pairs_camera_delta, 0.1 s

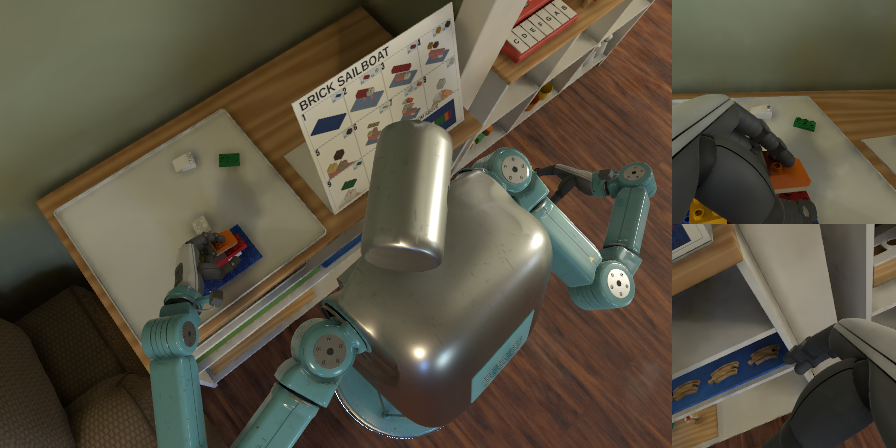R 492 -73 1223, -78 52 34, -17 -71 69, 96, tips 15 -12 123, 21 106 124, 4 106 125. L -215 51 959, 55 -22 81, 63 75 -22, 21, tips 15 -21 124, 18 -71 126, 6 -43 74. Base. Camera 1823, 6 -36 -93

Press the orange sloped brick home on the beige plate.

R: position x=-1 y=+0 z=-1 rotation rx=+0.0 ry=+0.1 rz=+0.0 thumb thumb_x=+0 thumb_y=+0 thumb_z=+0 | L: position x=-3 y=+0 z=-1 rotation rx=-1.1 ry=+0.1 rz=-0.5 grip=+1 thumb thumb_x=+0 thumb_y=+0 thumb_z=+0 index index_x=-5 index_y=-4 index_z=+0 middle middle_x=+0 middle_y=+0 middle_z=+0 | base forward=+0 left=+0 turn_left=+0.0
